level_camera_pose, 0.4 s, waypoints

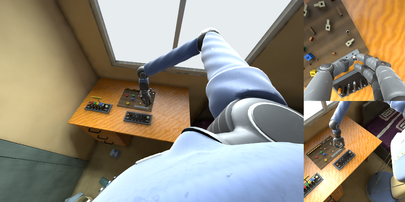R -62 811 578, 0 100 1, 70 0 -71, 2, tips 0 -13 176, 15 14 179, -15 9 177. Base. Head -30 53. Camera 1662, 0 80 60, 100 0 0
R484703394500600501570500429002t500500500i500500500m500500500 B500500500 E500500

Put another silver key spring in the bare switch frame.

R468701367500600500528500404000t500503499i500495498
